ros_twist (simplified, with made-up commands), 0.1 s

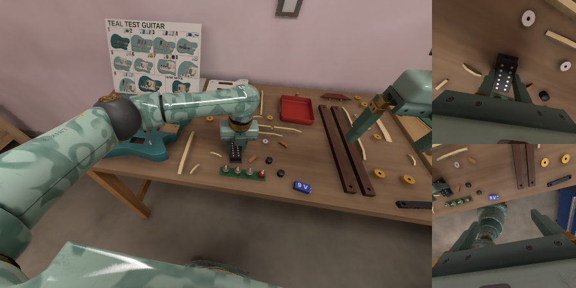R 393 -265 1120, 0 0 -100, 0 -100 0, 110. L 498 7 886, 1 1 -100, 19 -98 0, 37. Base. Head 10 52. Camera 142 13 1362, 61 11 -79, 17 -98 0

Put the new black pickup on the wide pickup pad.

right_twist: {linear: {x: 0.000, y: 0.000, z: 0.000}, angular: {x: 0.00, y: 0.00, z: 0.00}}
right_gripper: {position: 0.110}
left_twist: {linear: {x: 0.000, y: 0.000, z: 0.000}, angular: {x: 0.00, y: 0.00, z: 0.00}}
left_gripper: {position: 0.027}
cmd_vel: {linear: {x: 0.000, y: 0.000}, angular: {z: 0.00}}
head: {pan: 0.00, tilt: 0.00}
